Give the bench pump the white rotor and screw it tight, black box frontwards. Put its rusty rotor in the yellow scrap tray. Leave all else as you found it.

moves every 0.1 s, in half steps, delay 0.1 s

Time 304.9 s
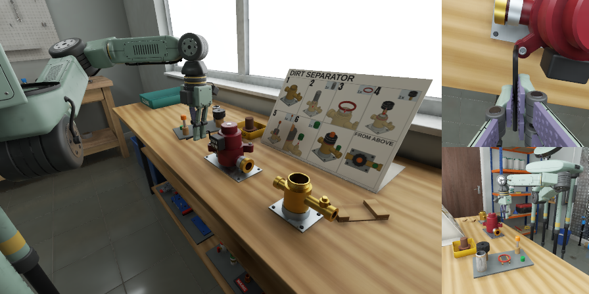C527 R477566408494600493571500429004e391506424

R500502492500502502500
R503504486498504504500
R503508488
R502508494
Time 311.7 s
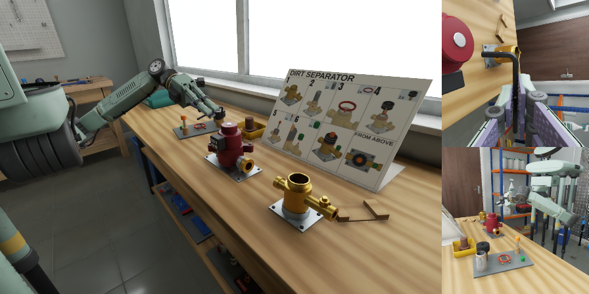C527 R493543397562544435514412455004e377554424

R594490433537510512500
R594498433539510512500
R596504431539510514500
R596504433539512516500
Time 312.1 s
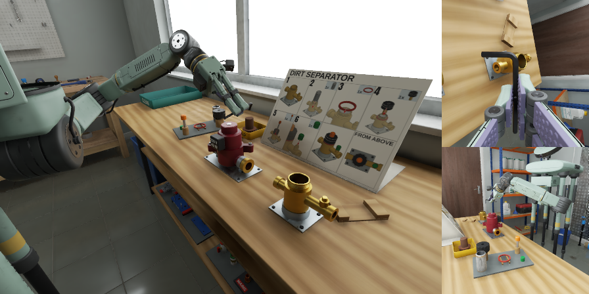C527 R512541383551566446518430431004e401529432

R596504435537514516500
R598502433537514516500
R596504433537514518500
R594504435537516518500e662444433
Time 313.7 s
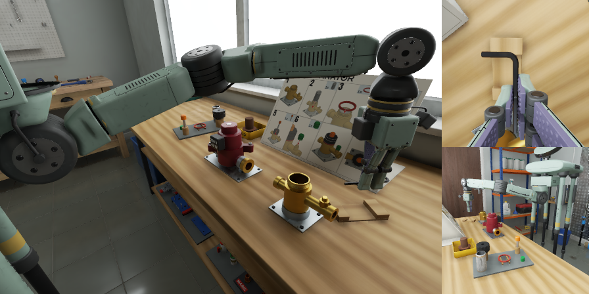C527 R572575343500600500499500400004e491519383

R500548502500500500500
hold
hold
hold
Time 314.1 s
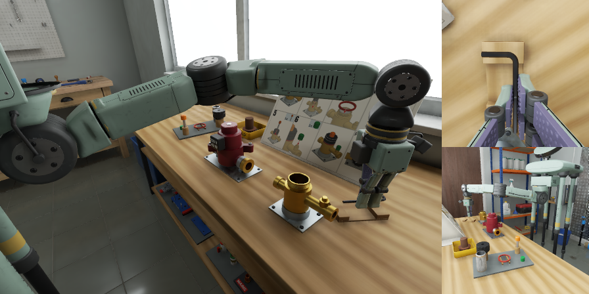C527 R572583343500600500499500400004e491522384

R500522500
R500542500
R500544500
R500528500500500500514
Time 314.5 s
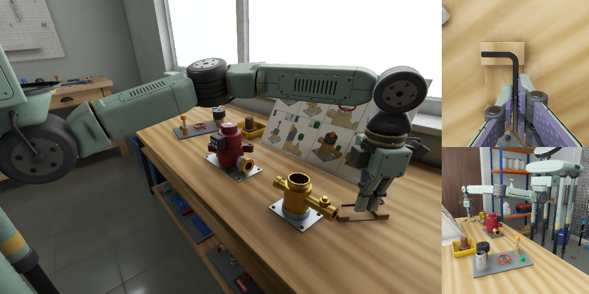C527 R572588343500600500499500400004e491525384

hold
hold
R500500500
hold
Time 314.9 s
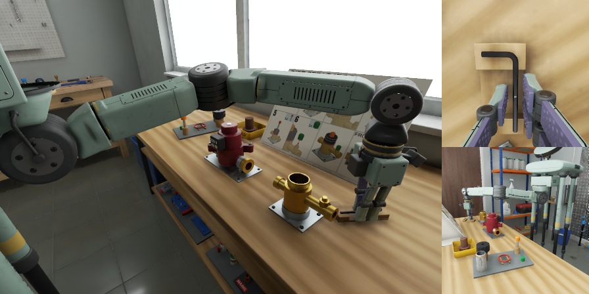C527 R572591343500600500499500400020e491526384

hold
R500474500
R498448500500500498509
R492428500499500488500
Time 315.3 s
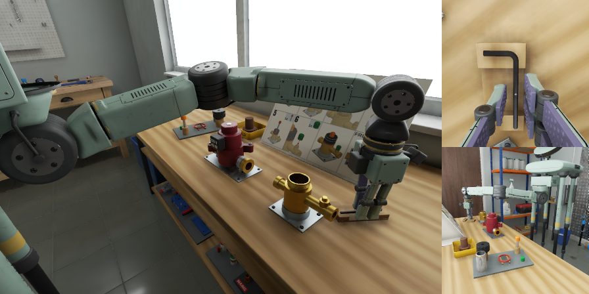C527 R572586343501600500499500400021e491523384

R486424501499500476523
R478418505500500460500
R472414500499500450526
R466414500499500444500e417460584
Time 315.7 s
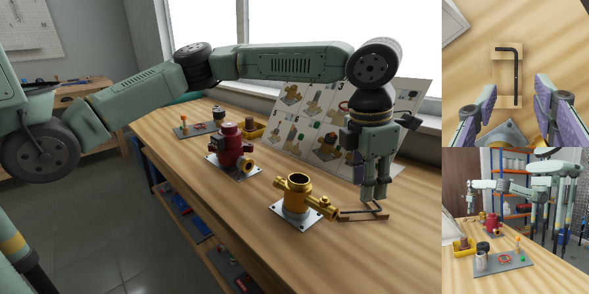C527 R568569343527596501499501400052e479511397

R468420500499500448500e428486572
R480450499498500466500e455502546
R492480500e483502517
hold
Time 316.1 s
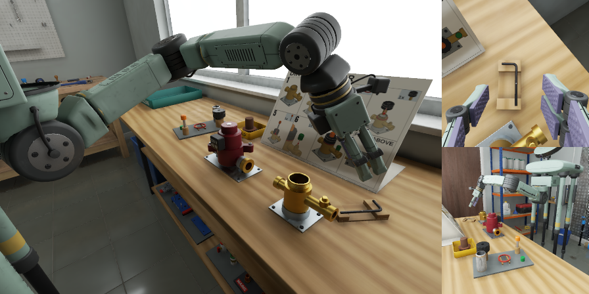C527 R563558343550586501500501400060e468509407

hold
hold
hold
hold
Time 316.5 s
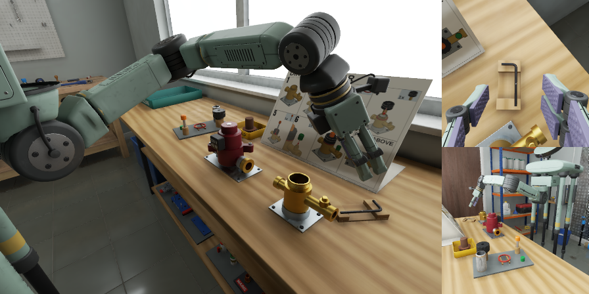C527 R563558343550587501500501400060e468509407

hold
hold
hold
hold
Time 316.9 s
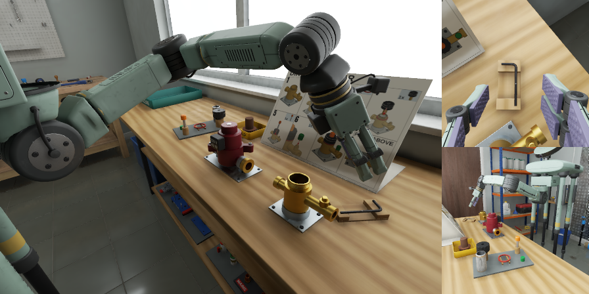C527 R563558343550587501500501400060e468509407

hold
hold
hold
hold
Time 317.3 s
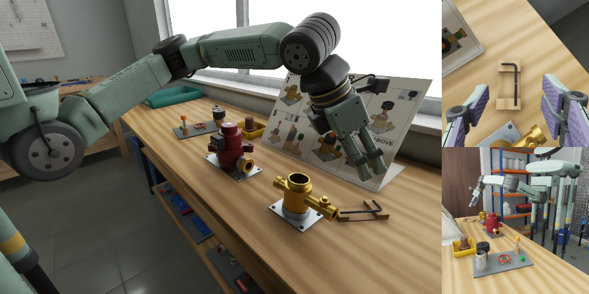C527 R563558343550587501500501400060e468509407

done
